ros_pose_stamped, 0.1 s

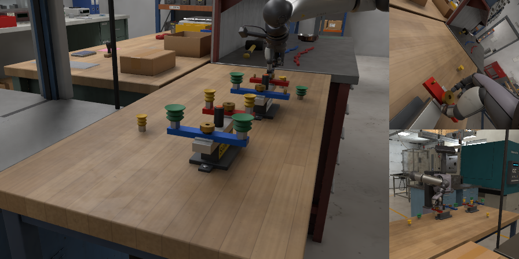R 403 -424 977, 0 0 -100, -7 -100 0, 20, tips 13 17 104, 12 63 106, 5 36 62, -8 34 55. Base. Camera 333 636 1204, 25 -90 -37, -96 -28 2
pose: {position: {x: 0.4029, y: -0.4236, z: 0.9771}, orientation: {x: -0.999, y: 0.033, z: -0.001, w: 0.002}}
gripper: {position: 0.0201}
thumb: {thumb_x: 0.0129, thumb_y: 0.0168, thumb_z: 0.1045}
index: {index_x: 0.0123, index_y: 0.0628, index_z: 0.1058}
middle: {middle_x: 0.0055, middle_y: 0.0361, middle_z: 0.0618}
ring: {ring_x: -0.0084, ring_y: 0.0337, ring_z: 0.0554}
base: {forward: 0.0000, left: 0.0000, turn_left: 0.000}

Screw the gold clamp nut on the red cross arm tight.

pose: {position: {x: 0.4045, y: -0.4211, z: 0.9764}, orientation: {x: -0.987, y: -0.160, z: 0.000, w: 0.003}}
gripper: {position: 0.0202}
thumb: {thumb_x: 0.0128, thumb_y: 0.0168, thumb_z: 0.1045}
index: {index_x: 0.0123, index_y: 0.0626, index_z: 0.1057}
middle: {middle_x: 0.0055, middle_y: 0.0366, middle_z: 0.0615}
ring: {ring_x: -0.0083, ring_y: 0.0336, ring_z: 0.0550}
base: {forward: 0.0000, left: -0.0002, turn_left: 0.000}
